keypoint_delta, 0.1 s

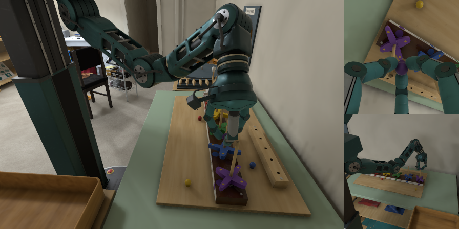R 126 273 357, 5 100 4, 8 -4 100, 14, tips 0 -15 152, 13 8 152, -13 8 152. Base. Camera 476, -1 51 86, 100 1 0

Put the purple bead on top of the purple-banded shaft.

R523488494502499515500500486t500506497i492495496m508495496 B500500500
